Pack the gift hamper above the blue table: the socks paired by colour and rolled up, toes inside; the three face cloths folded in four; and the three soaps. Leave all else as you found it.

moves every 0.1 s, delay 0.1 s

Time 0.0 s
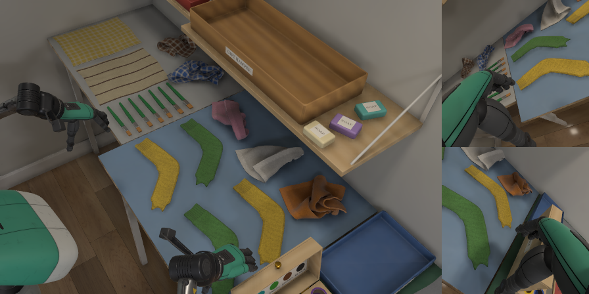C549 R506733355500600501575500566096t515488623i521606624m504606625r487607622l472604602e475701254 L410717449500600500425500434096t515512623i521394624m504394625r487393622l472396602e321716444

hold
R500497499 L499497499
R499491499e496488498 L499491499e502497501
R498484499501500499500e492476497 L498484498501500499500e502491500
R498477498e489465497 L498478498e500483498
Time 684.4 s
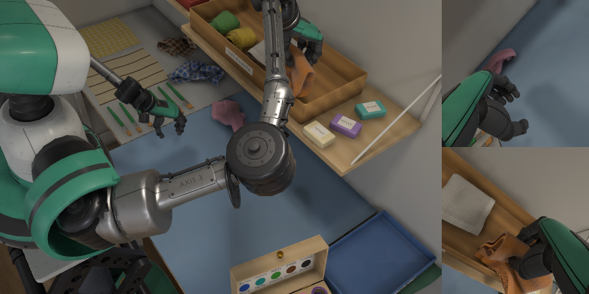C549 R544650443494600495582508556007t512539623i520560625m504562624r488557622l472559610e518624350 L463744480500600499407500464040t515481624i521425625m504425625r488425621l472422609e371656502

R505520503497501505500
R508512505498500504500i500489496
R513506509498500503500
R517504512498500502500
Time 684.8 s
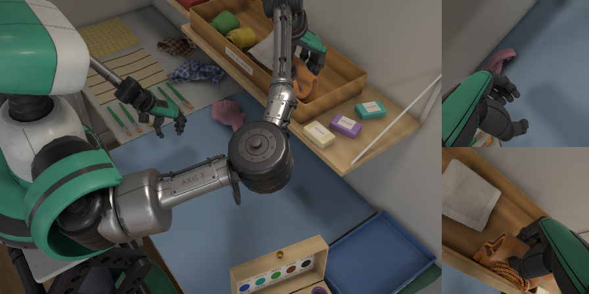C549 R547656445487599491582516555006t513539623i521560625m504562624r488557622l472559610e518627355 L463744480500600499407500464040t515481624i521425625m504425625r488425621l472422609e371656502

R519504513
R518506512
R516508511
R515510509500500500500
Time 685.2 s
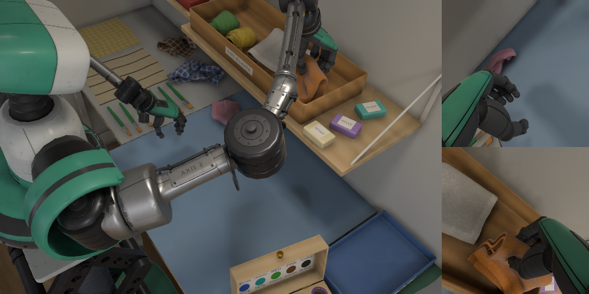C549 R555659451486598490582518555006t513539623i521559625m504562624r488557622l472559610e516628363 L463744480500600499407500464040t515481624i521425625m504425625r488425621l472422609e371656502

R514511509
R513511509
R512512508
R511513507
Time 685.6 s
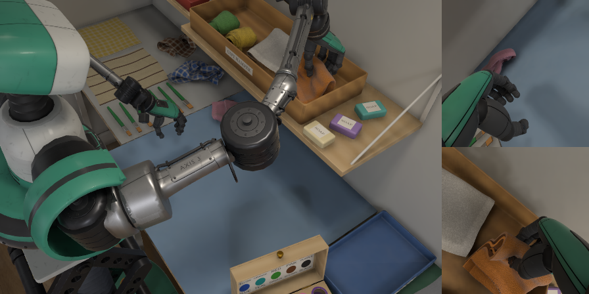C549 R560664454486598489581518555006t513539623i521559625m504562624r488557622l472559610e515631369 L463744480500600499407500464040t515481624i521425625m504425625r488425621l472422609e371656502

R510512507
R509510505
R506508504l500499500
R504506503
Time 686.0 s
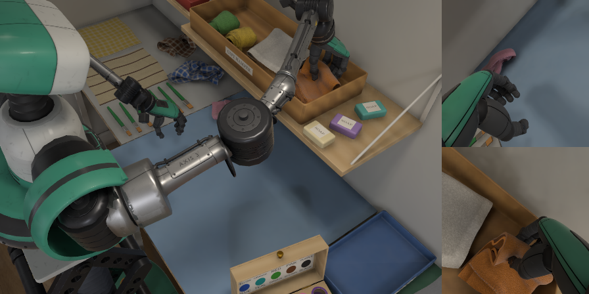C549 R564669456486598489582518555006t513540623i521560625m504562624r488557622l472559610e513633373 L463744480500600499407500464040t515481624i521425625m504425625r488425621l472422609e371656502

hold
hold
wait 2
Rt504516494i500490497
R501499499t504512496i500492498m500496499
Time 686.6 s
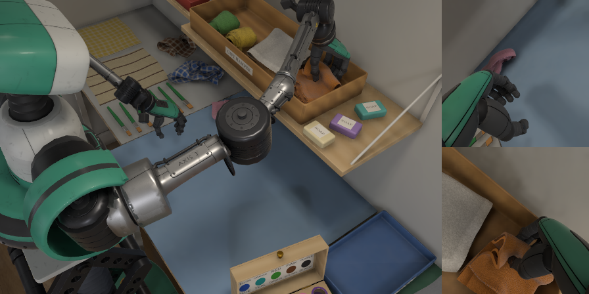C549 R564669457486598489582518555007t513540623i521560625m504562625r488557622l472558610e513633374 L463744480500600499407500464040t515481624i521425625m504425625r488425621l472422609e371656502

R502499499501500500500t504511496
R502498499t503507498i499495498m500497499r500501500l500502500
R501498500t502499500i499499499m500499500r500503500l500505500
R501497500t502489501i500506500m500504500r500509500l499509500
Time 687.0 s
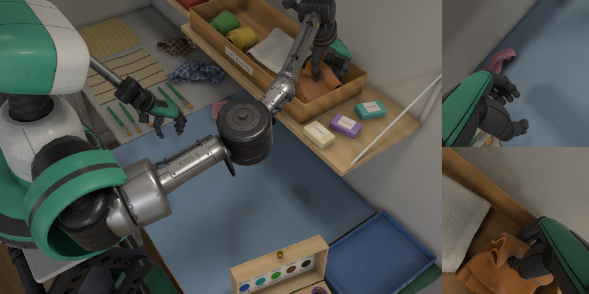C549 R565669457486598490582517555009t513538623i521560625m504562625r488559622l473560610e513633374 L463744480500600499407500464040t515481624i521425625m504425625r488425621l472422609e371656502

R501497500t502492501i500502500m501500500r500505500l500505500
R501496500501500499500t502488501i500507500m500505500r500507500l500508500
R500495500t501495500i500503500m500502500r500502500l500503500
R501493500501500498500t500493500i500507500m500507500r500507500l500507500
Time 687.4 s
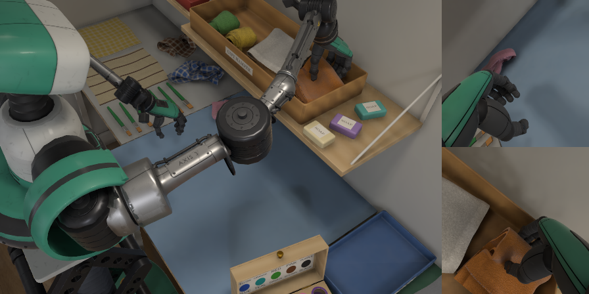C549 R566667457487599491582516555026t516526624i521567625m504567625r488567622l472569610e513633374 L463744480500600499407500464040t515481624i521425625m504425625r488425621l472422609e371656502

R501493501501500498500t500499500i500502500m500502500r500502500l500502500e499495498
R500492501502500498500t500494500i500506500m500506500r500507500l500507499e501494497
R499491500502500498500t500498500i500502500m500502500r500502500l500503499e502494496
R499488499502500498500t500493500i500507500m500507500r500507500l500507500
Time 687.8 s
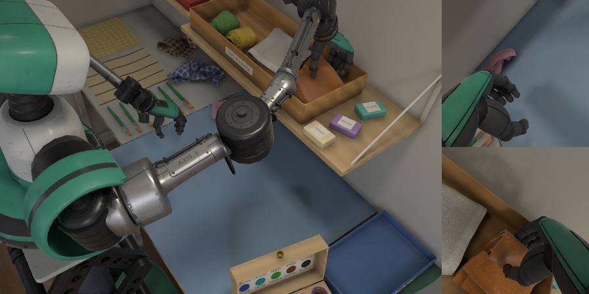C549 R566664457489599493582513556036t515521624i521572625m504572625r488573622l472575609e513631372 L463744480500600499407500464040t515481624i521425625m504425625r488425621l472422609e371656502

R499486499502500497500t500498500i500502500m500502500r500502500l500502500
R499484499502500497500t500493500i500506500m500507500r500507500l500506500
R499483499502500497500t500498500i500502500m500502500r500502500l500501500
R498482499502500496500t500495500i500505500m500505500r500505500l500505500
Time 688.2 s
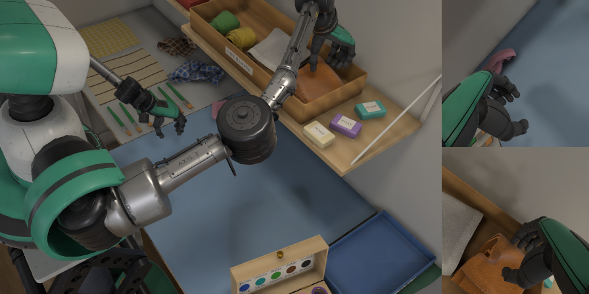C549 R566658457493600496583508556046t515516624i521577625m504578625r488578622l472580609e514629370 L463744480500600499407500464040t515481624i521425625m504425625r488425621l472422609e371656502

R497482498503500495500
R494482496504500494500t500497500
R490482493505500493500
R486482490505500493500
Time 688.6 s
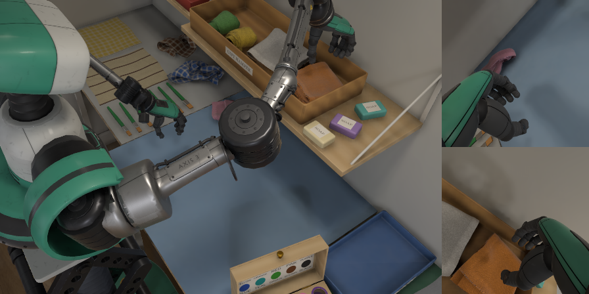C549 R564650456503600502583497556053t515513624i521581625m504581625r488581622l472584609e516626363 L463744480500600499407500464040t515481624i521425625m504425625r488425621l472422609e371656502

R483483489505500493500
R485485491504500494500e502491477
R488489493503500496500e501493485
R493494497
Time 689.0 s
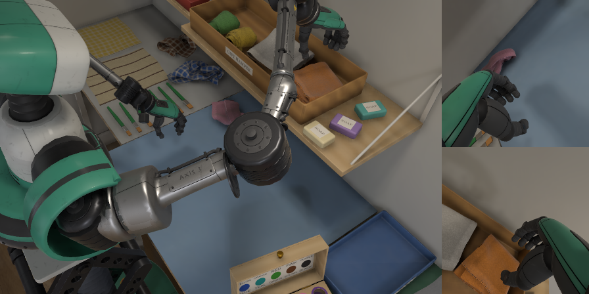C549 R558643452512599508582486555053t515513624i521581625m504581625r488581622l472584609e517623353 L463744480500600499407500464040t515481624i521425625m504425625r488425621l472422609e371656502

hold
R501500500
hold
hold
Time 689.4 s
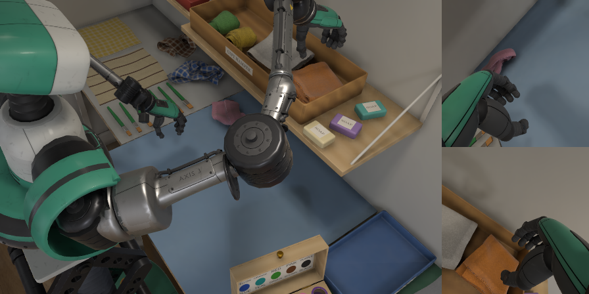C549 R558643452512599508582486555053t515513624i521581625m504581625r488581622l472584609e517623353 L463744480500600499407500464040t515481624i521425625m504425625r488425621l472422609e371656502

hold
R492498496501500498500 L502500502i500501500l500501500
R484495491503500495500t500501500i500499500m500499500r500499500l500499500 L504500505501499500500t500498500i500502500m500502500r500502500l500502500e506498501
R475493485505500492500 L506500508501498500500t500496500i500502500m500501500e507496502
R468493482506500491500l500499500 L508501510500497500500t500499500i500502500m500502500l500502500
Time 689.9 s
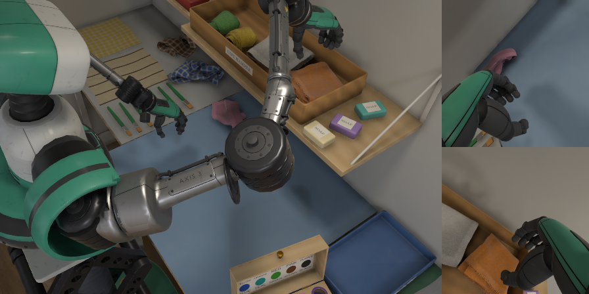C549 R554642450516598511581480555053t515513624i521580625m504581625r488581622l472583609e518622346 L464745482500600500407500463038t515480624i521427625m504426625r488426621l472424609e373655503

R464495480506500490500t500501500i500499500m500499500l500499500 L509501512500497500500t500498500i500502500r500501500l500502500
R464496481506500491500r500499500l500499500 L509501512500497500500t500492498i500505499m500503499
R463499482504499494500t500505500i500497500m500498500e498497477 L509501512500497499500t500498500i500501500m500501500
R462502482502498496500t500501500i500499500m500499500r500499500l500499500e497496481 L509501512t500502500i500499500
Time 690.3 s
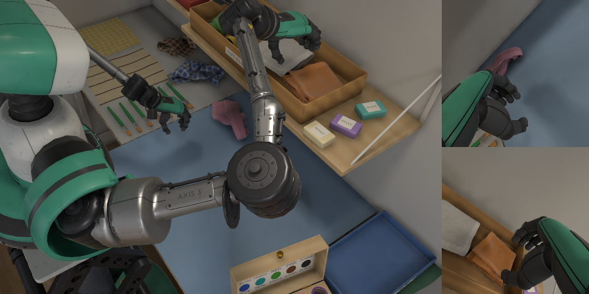C549 R539639442530593520577464552051t515514624i521579625m504580625r488580622l473582609e518622335 L468745486500600500409500459029t515474623i521431625m504429625r488427621l472426609e376655503

R459504482501498498500e497497485 L508501512500498500500t500504501
R458506481500498499500t500499500r500499500l500499500e497497488 L508501512500497500500
R461507483500498500500 L509501512500497500500
R465508485500498500500i500499500r500499500l500499500 L509500512501497500500
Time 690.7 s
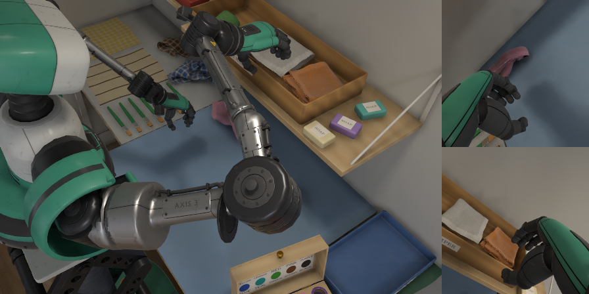C549 R522641434533592523574460554048t515515624i521578625m504579625r488579622l473581609e517621329 L472746492500600499410500456034t515478624i521429625m504428625r488427621l472426609e379655504

R472511489499498501500t500501500m500499500 L509501512501497500500
R480513492498498502500r500499499l500499500 L510501513500497500500
R487520495496498504500t500505500i500498500m500498500 L510501513500497500500
R491527496495498506500t500501500i500499500m500499500r500499500 L510501514500497500500
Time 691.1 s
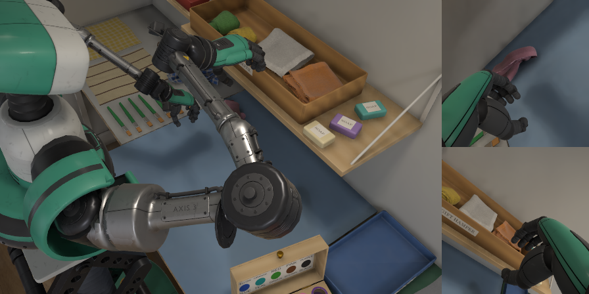C549 R512645430531592524573461556047t515516624i521578625m504578625r488578622l473580609e517621328 L475746496500600500412500452034t515478624i521429625m504428625r488427621l472426609e382655504

R493535497495497507500e503510499 L510502514500497500500
R494541498494497507500t500499500r500499500l500499500e504512501 L511501514500497500500
R495544499494497507500e505514502 L511501513501497500500
R496545499495498507500t500501500i500499500e505515502 L510501514501497500500
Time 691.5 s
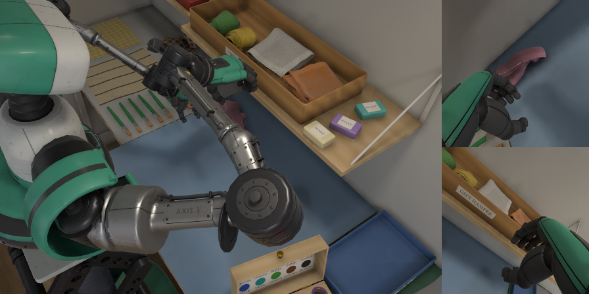C549 R508662429521596516574473562045t515517624i521577625m504577625r488577622l473579609e519627329 L480747503500600500414500448034t515478624i521429625m504428625r488427621l472426609e387656504

R498543499495498507500m500499500 L509501513500497500500
R499540498495497506500l500499500 L509501513500497500500
R501538497496496505500 L510501513500497500500
R503538496496496505500t500501500i500499500r500499500 L509501512501497500500
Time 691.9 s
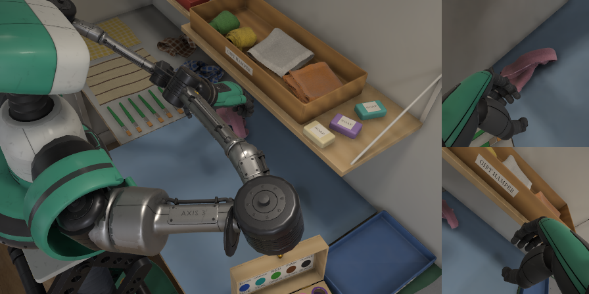C549 R507678428512599510574484565043t515518624i521576625m504576625r488577621l473579609e521632329 L484747508500600500417500445034t515478624i521429625m504428625r488427621l472426609e390656504

R504538494496497505500t499500500e500514493 L509500511501497499500e510499499
R505537494496497504500t499500500 L509500511
R506537493496497504500t500499500 L508500512500498500500
R506538493496496504500t501500500m500499500l500499500 L508501511500497500500
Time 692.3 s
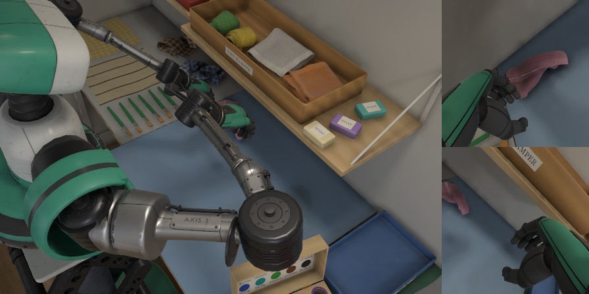C549 R509694426505600505571493570042t515518624i521575625m504576625r488576621l473578609e521639326 L488748513501600500419501442034t515478624i521429625m504428625r488427621l472426609e394656504

R506537493497496503500 L508501511500497500500
R507537493498497502500t500501500 L508501510500498500500
R507536493499497502500e499512493 L507501511500498500500
R507536492500496501500r500499500e498511493 L507500510501498500500
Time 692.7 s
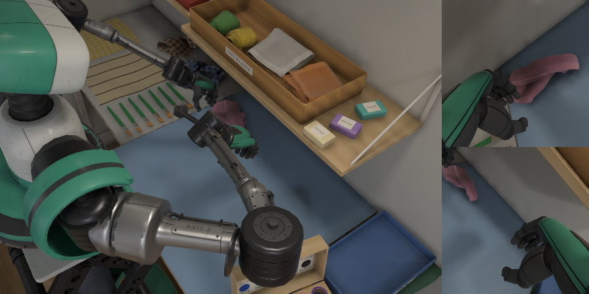C549 R512712422500600500567500574042t515518624i521575625m504575625r488576621l473578609e521647323 L491748518500600500421500439034t515478624i521429625m504429625r488427621l472426609e399657503

R508536492500496500500 L507500510501497500500
R509537491500497500500 L507501510
R510536491500497500500 L507501509500498500500
R510535492500497500500t500501500i500499500 L507500509500498500500
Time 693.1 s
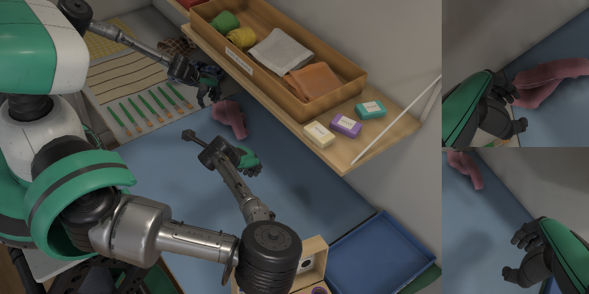C549 R515728419500600499563501578042t515519624i521575625m504575625r488575621l473577609e520653320 L494749522500600500423500436034t515478624i521429625m504429625r488427621l472426609e402657503

R508529493500497500500m500499500 L506500507500498500500
R506520495 L504500505
R503510497501499499500e500501499
Le502498500
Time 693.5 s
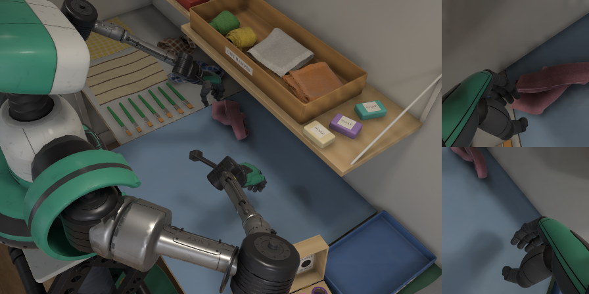C549 R518739416500600499560501580040t515519624i521574625m504574625r488575621l473577609e520656319 L496749525500600500425500434034t515478624i521429625m504429625r488427621l472426609e404658502

hold
hold
L501502502500496500500
L502503503500493500500t500501500i500499500m500499500l500499500
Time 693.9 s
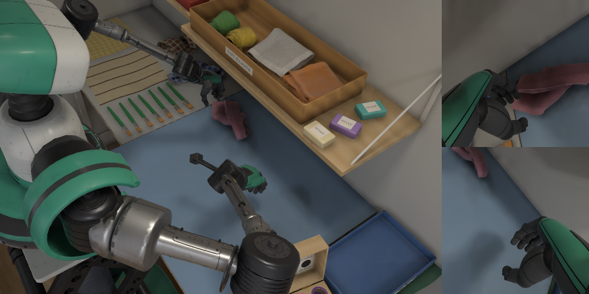C549 R518739416500600500560500580040t515519624i521574625m504574625r488575621l473577609e520656319 L496749525500600500425500434034t515478624i521429625m504429625r488427621l472426609e404657502

L504505504500489500500
L504506506500486500500r500499500
L505507507500485500500
L504507507501485500500t500501500i500499500
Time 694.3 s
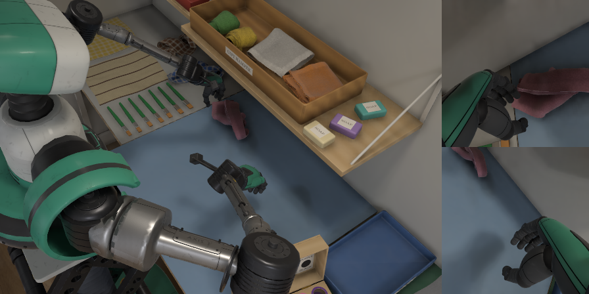C549 R518739416500600500560500580040t515519624i521574625m504574625r488575621l473577609e520656319 L498751527500600500437500422036t515479624i521428625m504428625r488427621l472425609e409661500

L504508505501485500500
L504507506500485499500m500499500l500499500
L504507506500485500500e517506492
L504507506500486500500e518505491
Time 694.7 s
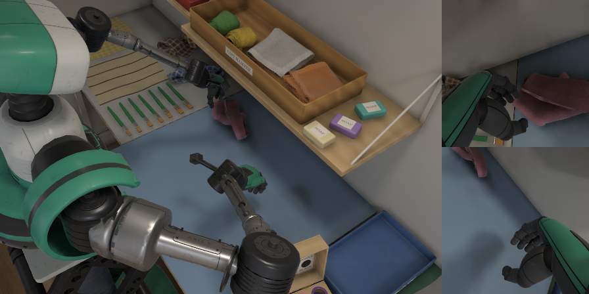C549 R518739416500600500560500580040t515519624i521574625m504574625r488575621l473577609e520656319 L499755530501600500456500410037t515479624i521427625m504427625r488427621l472425609e415664497

L504507506501488500500
L503508506501491500500
L503508505500492500500
L503507506500492500500
